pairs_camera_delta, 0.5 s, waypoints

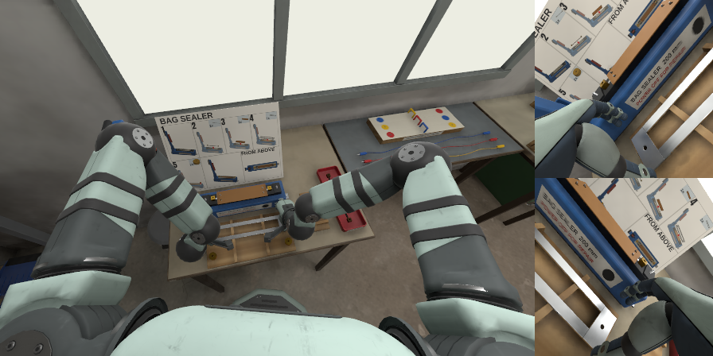R 49 136 744, -1 53 85, -20 -83 52, 69, tips 12 -2 105, 20 81 106, 5 80 106, -8 34 55. L -188 176 719, 0 53 85, 20 83 -52, 69, tips 12 2 104, 20 -80 105, 5 -80 105, -8 -34 56. Base. Head 4 57. Camera 758, 0 -54 -84

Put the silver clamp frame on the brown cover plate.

R: position x=-1 y=+18 z=+31 rotation rx=-0.1 ry=+0.3 rz=+0.4 grip=-1 thumb thumb_x=+0 thumb_y=+1 thumb_z=+0 index index_x=+0 index_y=+0 index_z=+0 middle middle_x=+0 middle_y=+0 middle_z=+0 ring ring_x=+0 ring_y=+0 ring_z=+0 | L: position x=+1 y=+18 z=+32 rotation rx=+0.0 ry=+0.2 rz=+0.4 grip=-1 thumb thumb_x=+0 thumb_y=-1 thumb_z=+0 index index_x=+0 index_y=+0 index_z=+0 middle middle_x=+0 middle_y=+0 middle_z=+0 ring ring_x=+0 ring_y=+0 ring_z=+0 | base forward=+0 left=+0 turn_left=+0.0
